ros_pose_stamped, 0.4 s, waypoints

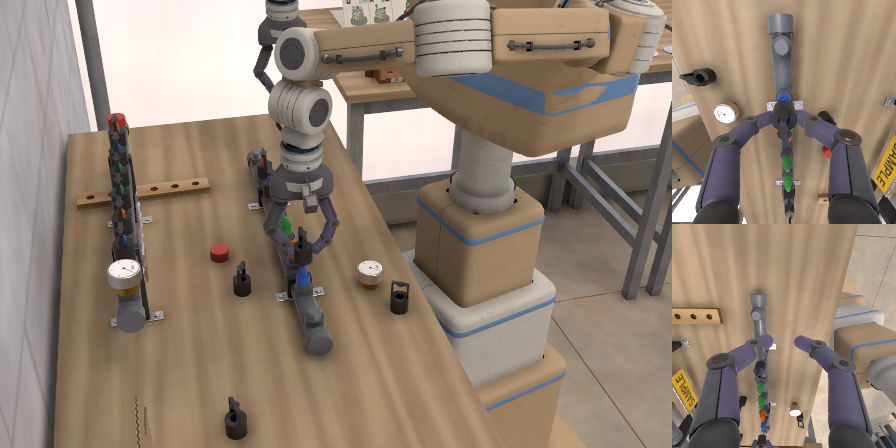R 291 -270 182, 0 0 -100, -97 25 1, 24, tips 0 -21 146, 0 20 147. L 452 132 121, 0 0 -100, 97 -25 0, 23, tips 0 20 146, 0 -20 146. Base. Camera 887 1036 840, -40 -73 -56, -88 47 1
right_pose: {position: {x: 0.2905, y: -0.2698, z: 0.1816}, orientation: {x: 0.614, y: -0.789, z: -0.003, w: 0.001}}
right_gripper: {position: 0.0243}
right_thumb: {thumb_x: 0.0000, thumb_y: -0.0207, thumb_z: 0.1460}
right_index: {index_x: 0.0000, index_y: 0.0202, index_z: 0.1466}
left_pose: {position: {x: 0.4521, y: 0.1321, z: 0.1213}, orientation: {x: 0.790, y: 0.613, z: 0.000, w: 0.000}}
left_gripper: {position: 0.0234}
left_thumb: {thumb_x: 0.0000, thumb_y: 0.0205, thumb_z: 0.1458}
left_index: {index_x: 0.0000, index_y: -0.0195, index_z: 0.1464}
base: {forward: 0.0000, left: 0.0000, turn_left: 0.000}

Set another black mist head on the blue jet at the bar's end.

right_pose: {position: {x: 0.2907, y: -0.2703, z: 0.1811}, orientation: {x: 0.616, y: -0.788, z: 0.000, w: 0.001}}
right_thumb: {thumb_x: 0.0000, thumb_y: -0.0213, thumb_z: 0.1463}
right_index: {index_x: 0.0000, index_y: 0.0199, index_z: 0.1469}
left_pose: {position: {x: 0.4521, y: 0.1321, z: 0.1013}, orientation: {x: 0.792, y: 0.610, z: -0.001, w: -0.001}}
left_gripper: {position: 0.0093}
left_thumb: {thumb_x: 0.0000, thumb_y: 0.0033, thumb_z: 0.1391}
left_index: {index_x: 0.0000, index_y: 0.0037, index_z: 0.1359}
base: {forward: -0.0001, left: -0.0002, turn_left: 0.001}
